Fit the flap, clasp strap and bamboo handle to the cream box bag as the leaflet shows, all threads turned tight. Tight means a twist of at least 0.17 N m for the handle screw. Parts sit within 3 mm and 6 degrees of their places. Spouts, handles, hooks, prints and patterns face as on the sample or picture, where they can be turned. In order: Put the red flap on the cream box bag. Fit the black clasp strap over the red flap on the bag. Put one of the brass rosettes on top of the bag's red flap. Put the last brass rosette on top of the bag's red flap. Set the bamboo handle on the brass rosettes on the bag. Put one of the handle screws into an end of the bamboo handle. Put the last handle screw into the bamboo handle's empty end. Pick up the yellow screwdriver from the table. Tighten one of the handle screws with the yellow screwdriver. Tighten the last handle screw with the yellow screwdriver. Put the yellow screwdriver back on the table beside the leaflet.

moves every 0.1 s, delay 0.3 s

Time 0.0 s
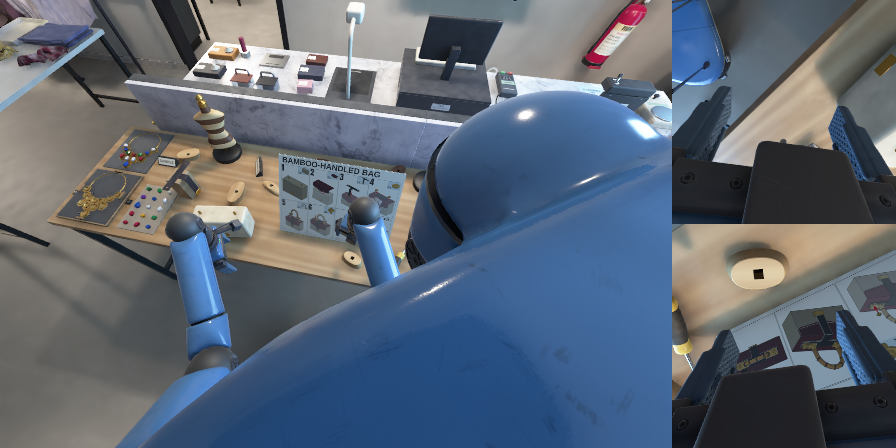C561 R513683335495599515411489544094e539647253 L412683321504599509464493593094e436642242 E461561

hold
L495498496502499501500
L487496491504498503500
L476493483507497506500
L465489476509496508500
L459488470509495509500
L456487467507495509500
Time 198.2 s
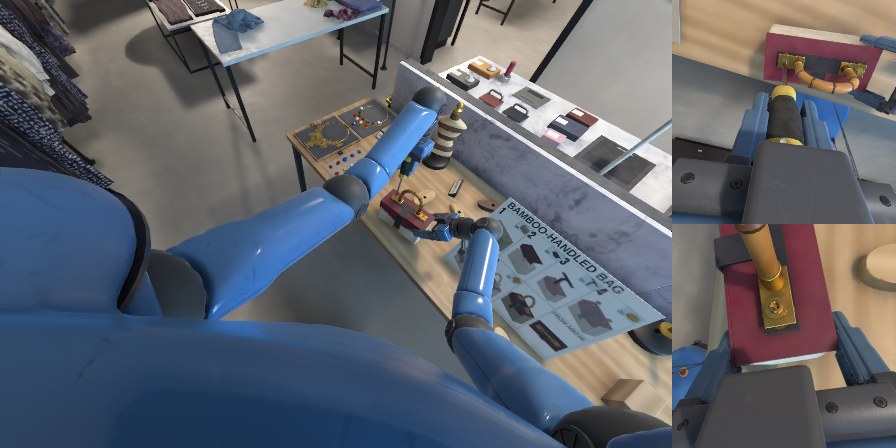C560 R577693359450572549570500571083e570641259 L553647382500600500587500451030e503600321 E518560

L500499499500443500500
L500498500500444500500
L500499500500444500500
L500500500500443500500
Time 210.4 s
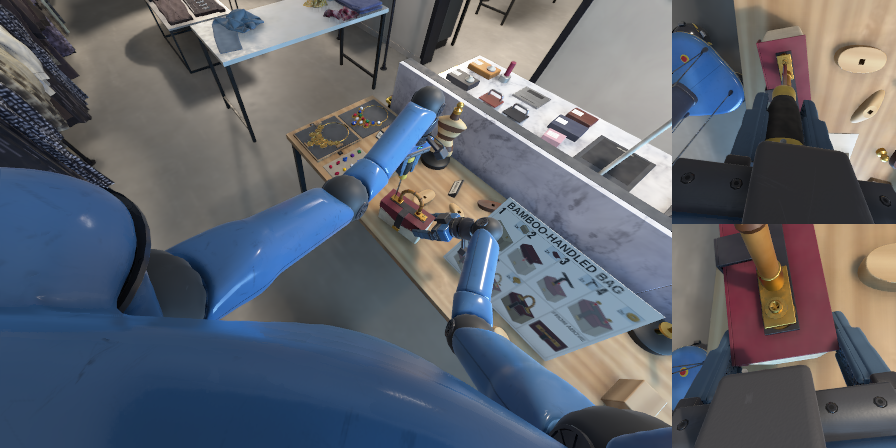C560 R577694359450572549570500571083e570641259 L553647382500600500579500562030e502601321 E518560

L500503500500467500500
L500507500
hold
L500503500
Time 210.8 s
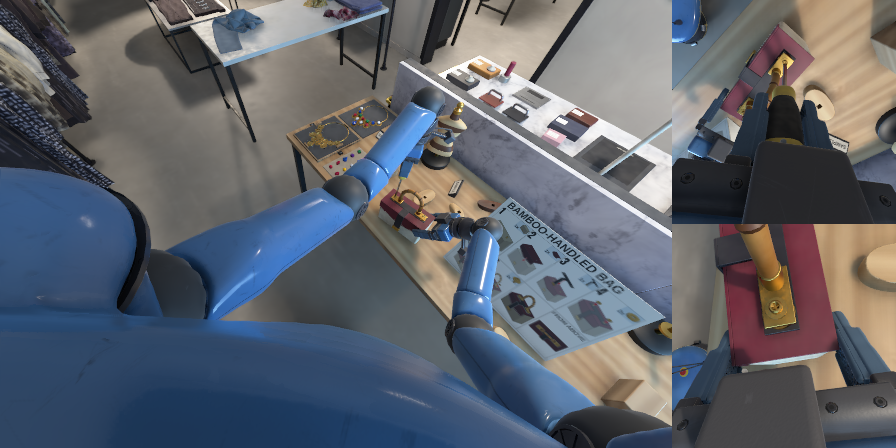C560 R577693359450572549570500571083e570641259 L553648382500600500519500598030e503600321 E518560

hold
hold
L500503500500522500500
L500503500500544500500
R500499500 L500503500500552500500
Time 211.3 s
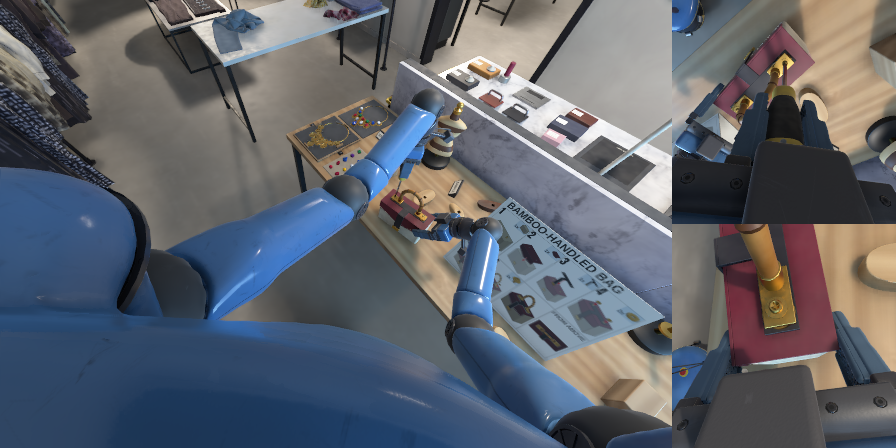C560 R577694359450572549570500571083e570641260 L554649382500600500518500598030e503600321 E518560

L500503500500552500500
L500503500500553500500
L499503500500553499500
L499503500500553499500
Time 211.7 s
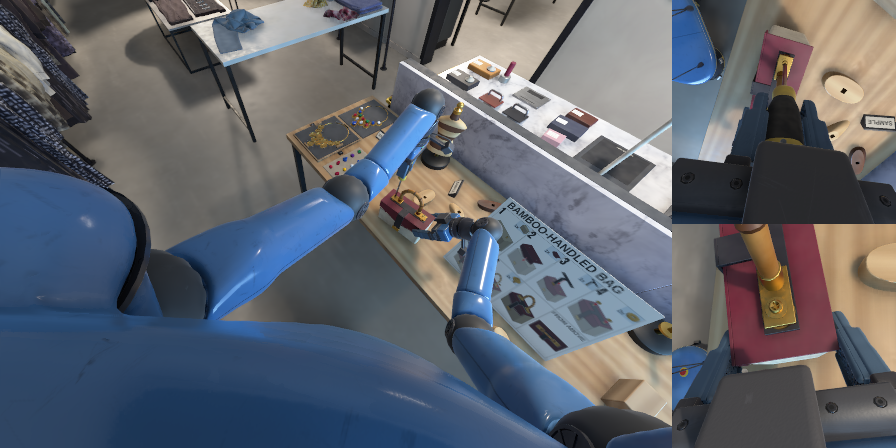C560 R577694359450572549570500571083e570641260 L554649382499600500577500564030e503600321 E518560

L500503500500553500500
L500503501500553500500
L500503500500553500500
L501503500500552500500
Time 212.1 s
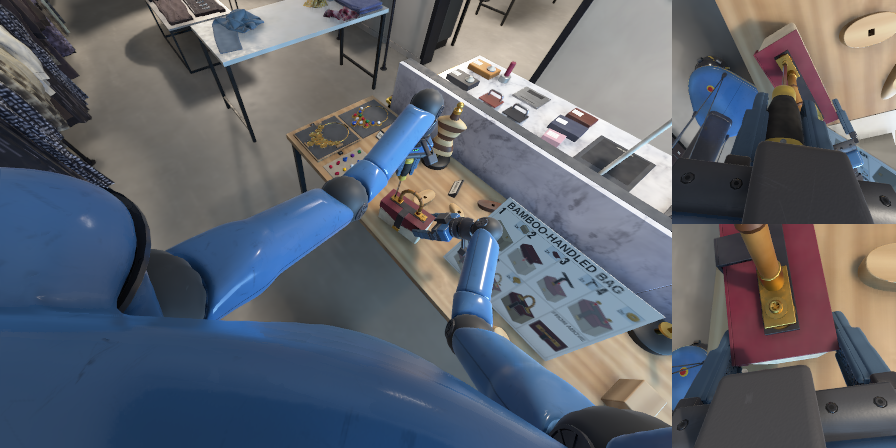C560 R577693359450572549570500571083e570641260 L553649382500600501600500490030e503601321 E518560

L501502500500553500500
L501502500500553500500
L501502500500553500500
L501502500500553500500
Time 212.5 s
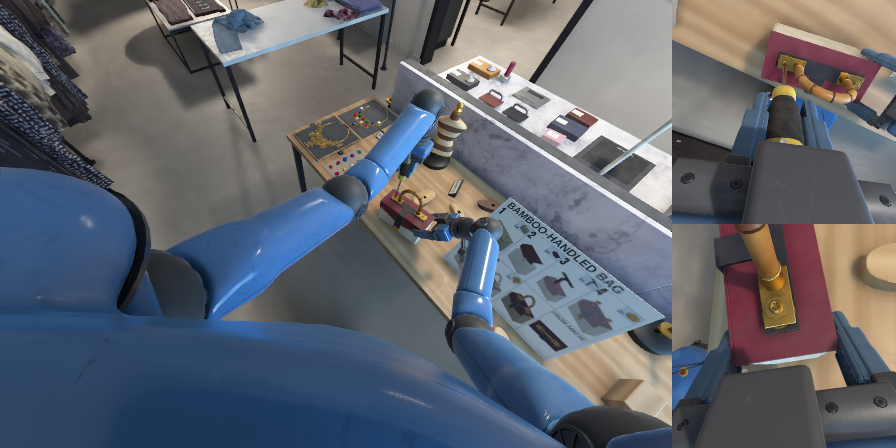C560 R577693359450572549570500571083e570641260 L554649383500600500556500417030e503600321 E518560

L501502499500553500500
L501502499500553500500
L501502499500553500500
L499502499500553499500
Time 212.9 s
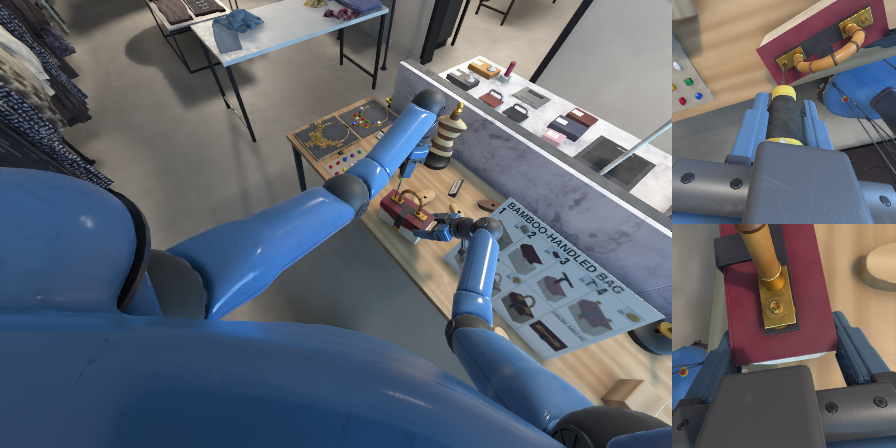C560 R577693359450572549570500571083e570642259 L554649382499600500491500400030e503600322 E518560

L499502500499553499500
L500502500499553500500
L500502499500553500500
L500502499500552500500
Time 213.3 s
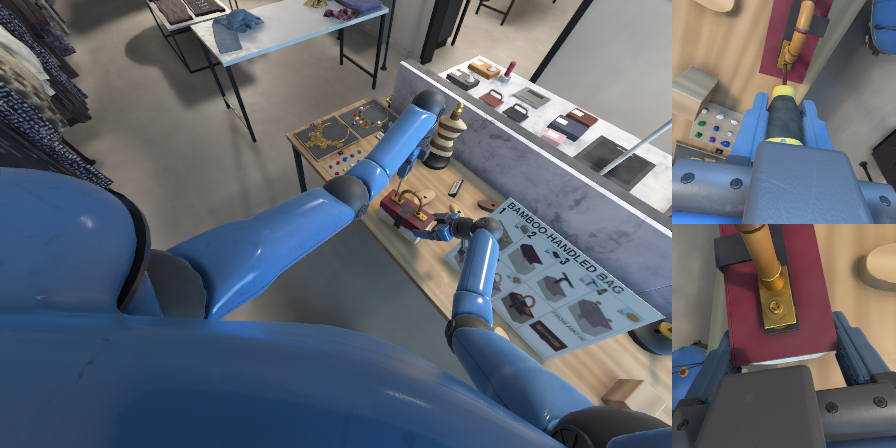C560 R577693359450572549570500571083e570642259 L554649382500600500423500436030e503600321 E518560

L500502499500549500500
L500502499500531500500
hold
hold
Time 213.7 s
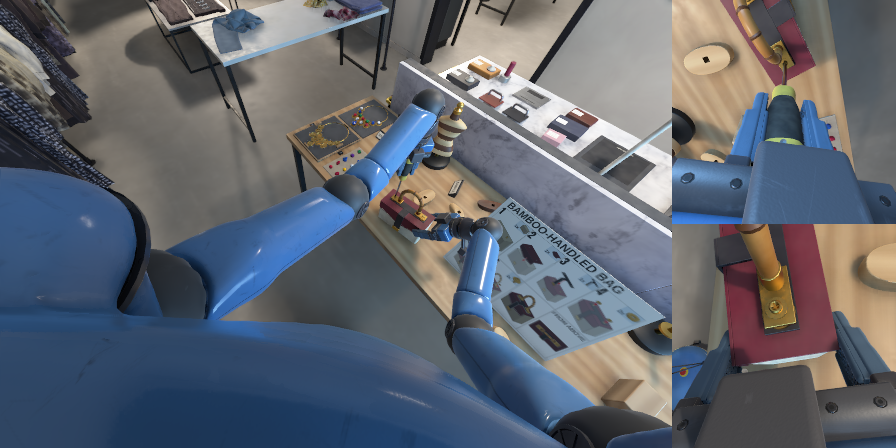C560 R577694359450572549570500571083e570641259 L554649382500600500400500507030e503600321 E518560

L499502500500501499500
hold
hold
L500498499
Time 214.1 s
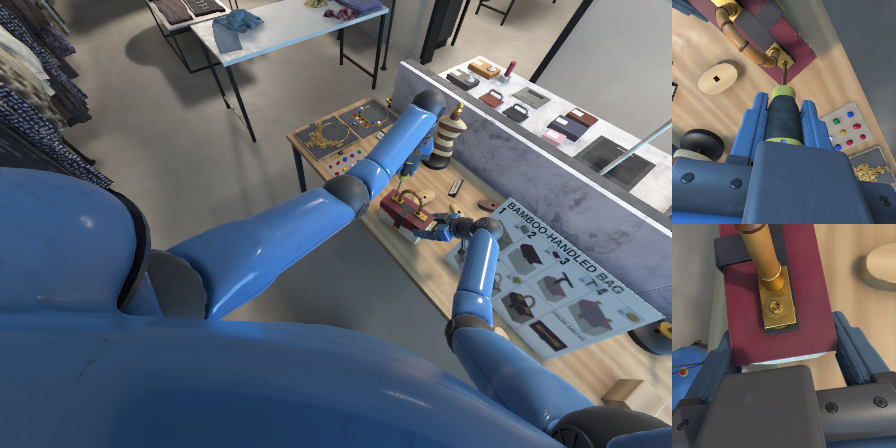C560 R577693359450572549570500571083e570641260 L554649382500600500401500517030e503600321 E518560

L500495500500496500500
L500494500500477500500
L500496500500455500500
L500499499500445500500
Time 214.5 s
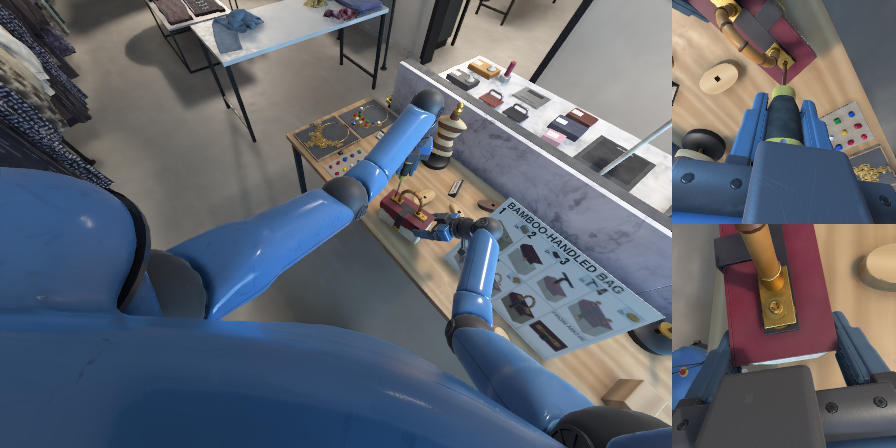C560 R577693359450572549570500571083e570641259 L554648382500600500401500515030e503601321 E518560

L500499500500444500500
L500499500500444500500
L500499500500444500500
L500499500500443500500
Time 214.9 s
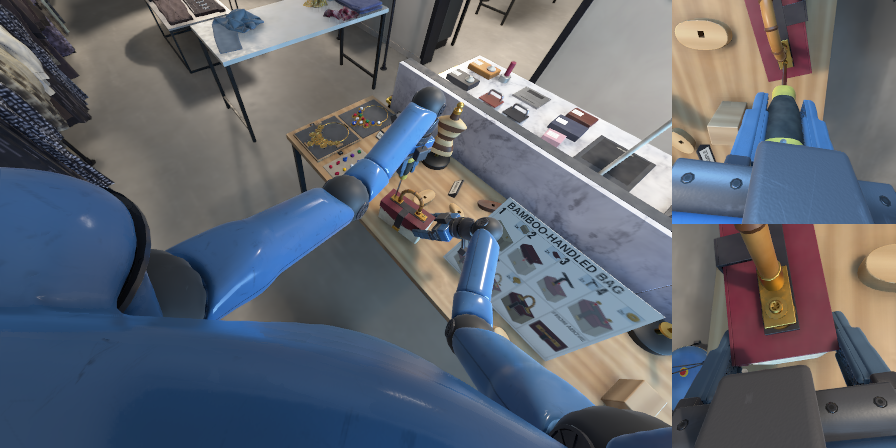C560 R577693359450572549570500571083e570641259 L554647382500600500418500443030e503600321 E518560

L500499500500443500500
L499499500500444500500
L499499500500444500500
L499499500500443500500
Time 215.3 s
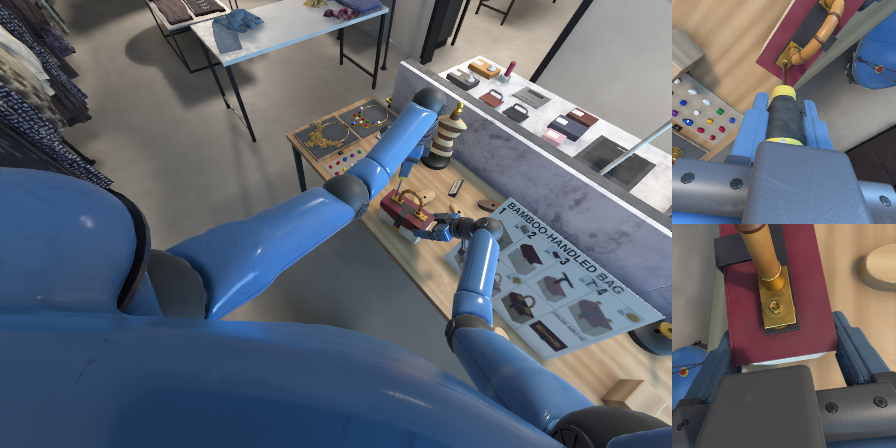C560 R577693359450572549570500571083e570641259 L554647382500600500500500400030e503600321 E518560

L500499500500443500500
L500499500500444500500
L500499500500444500500
L499499499500443500500
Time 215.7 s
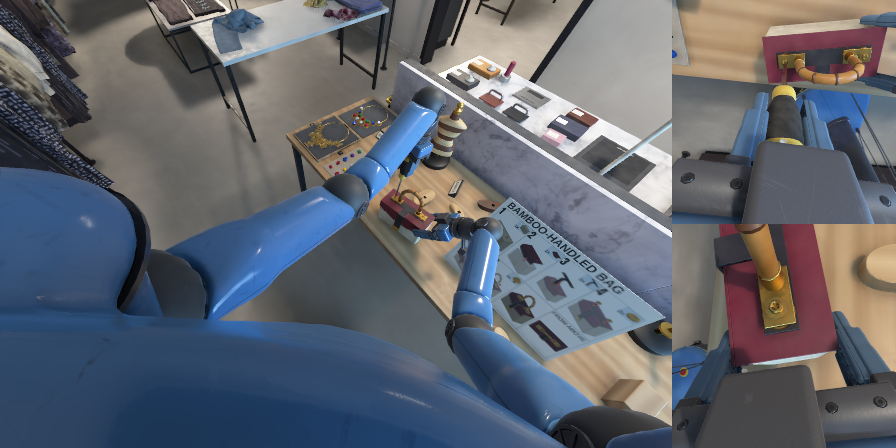C560 R577693359450572549570500571083e570641259 L554647382500600500568500427030e503599322 E518560

L499499498501443500500
L500500498501444500500
L499499499500444499500
L499499499500443499500
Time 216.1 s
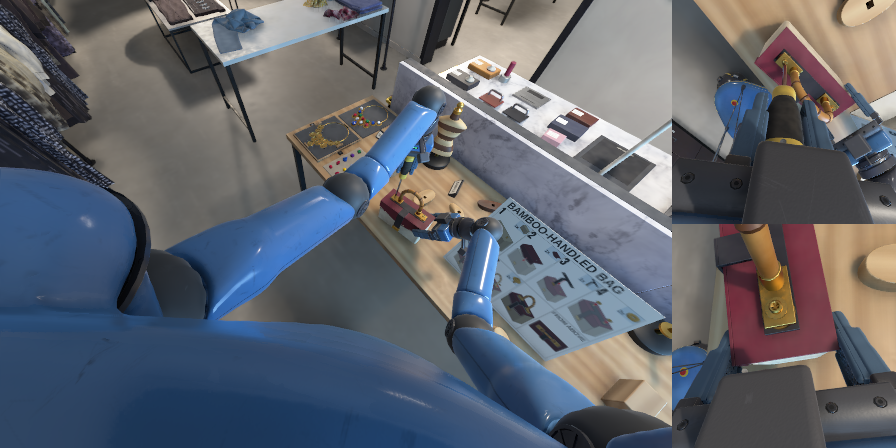C560 R577693359450572549570500571083e570641259 L553647382500600500600500504030e503600321 E518560

L500499499500443500500
L500499499500444500500
L500499500500448500500
L500504500500467500500
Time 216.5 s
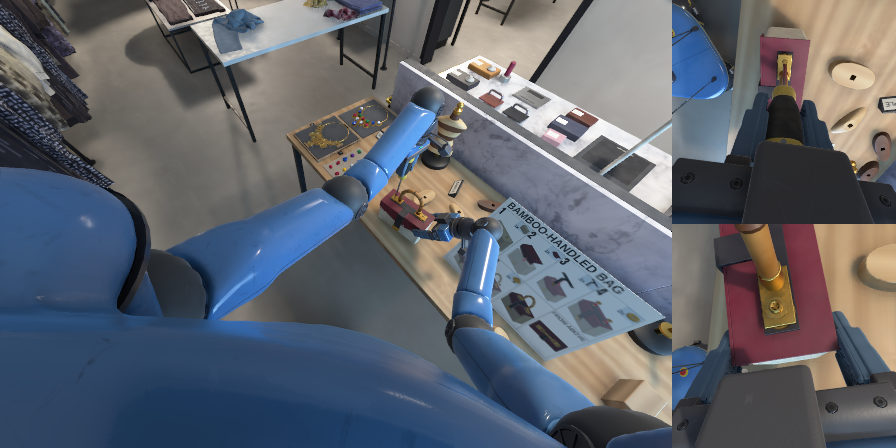C560 R577693359450572549570500571083e570641259 L554647382500600500554500584030e503601321 E518560

L500506500
L500505499
hold
L500503500500500500500
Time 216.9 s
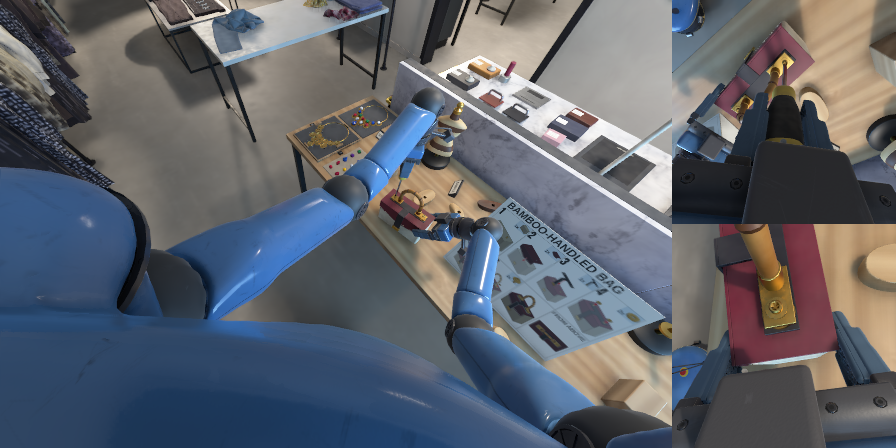C560 R577693359450572549570500571083e570641259 L553649382500600500517500598030e503601321 E518560

hold
hold
L500503500500522500500
L500503500500544500500
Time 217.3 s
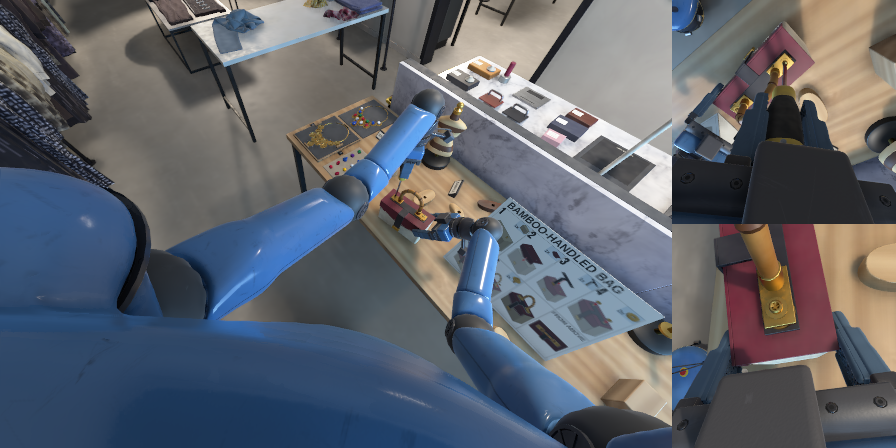C560 R577693359450572549570500571083e570641260 L554649382500600500517500599030e503600322 E518560

L500503500500552500500
L499503500500553499500
L499503500500553499500
L500503500500553500500
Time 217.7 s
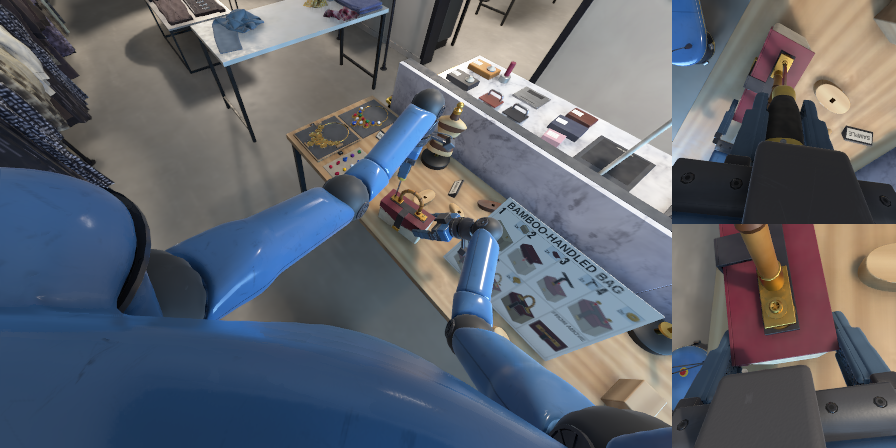C560 R577693359450572549570500571083e570642260 L554649382499600500570500571030e503600321 E518560

L500503500500553500500
L500502500500553500500
L500502500500553500500
L501502500500553500500
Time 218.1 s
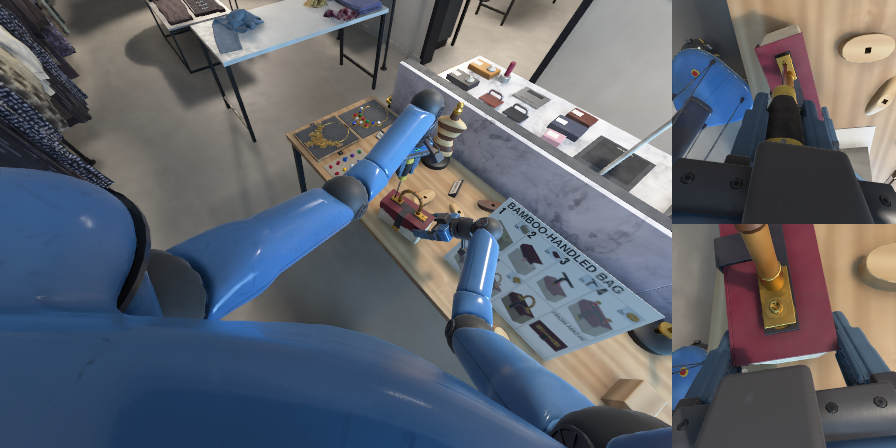C560 R577694359450572549570500571083e570641260 L553649382500600500599500510030e503601321 E518560

L501502500500553500500
L501502500500553500500
L501502500500553500500
L501502500500553500500
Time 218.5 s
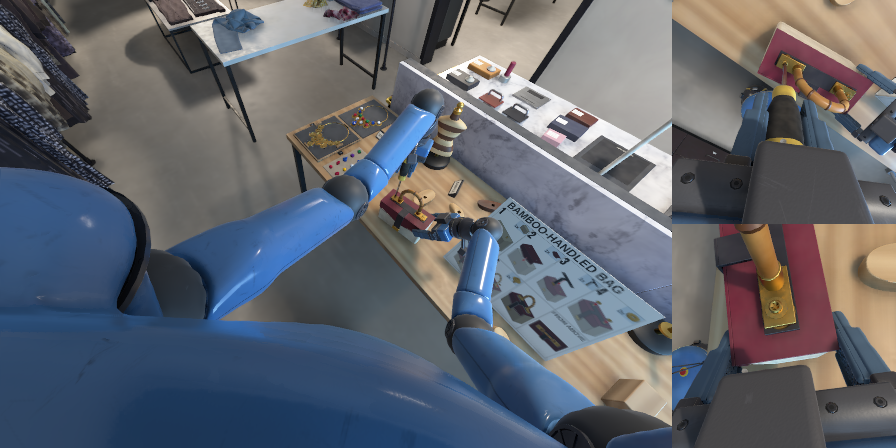C560 R577693359450572549570500571083e570642260 L554649382500600500578500437030e503600321 E518560

L501502499500553500500
L501502499500553500500
L499502499500553499500
L500502500499553499500
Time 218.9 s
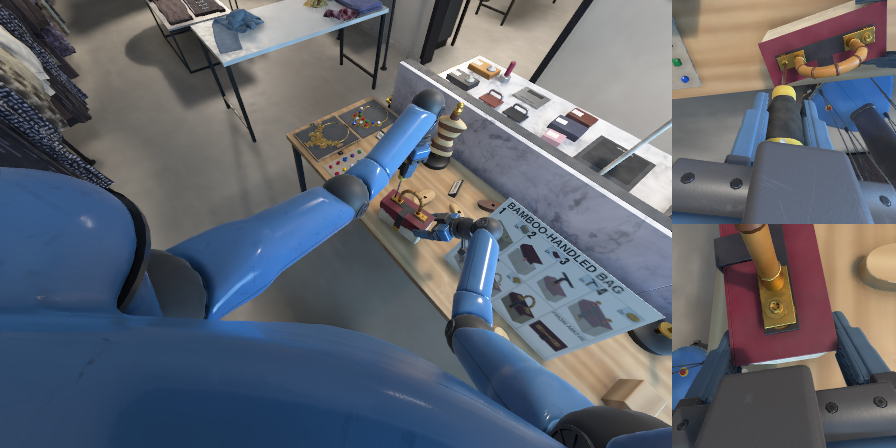C560 R577693359450572548570500571083e570642259 L554649382499600500510501401030e503600321 E518560

L501502500499553500500
L501502499500553500500
L501502499500552500500
L500502499500552500500
